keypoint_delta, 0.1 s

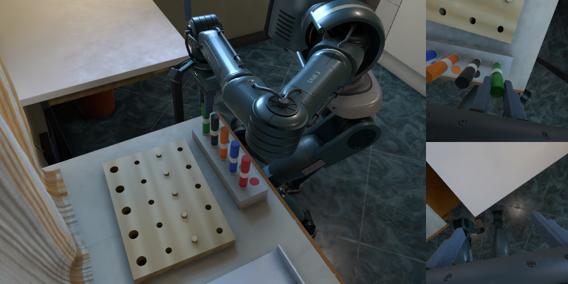R -74 505 1033, 0 100 0, -7 0 100, 110. L -12 585 664, 0 100 0, -43 0 90, 20. Base. Camera 727, 1 74 68, 100 -1 0

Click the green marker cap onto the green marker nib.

L500510499504500492496500510 B500500500
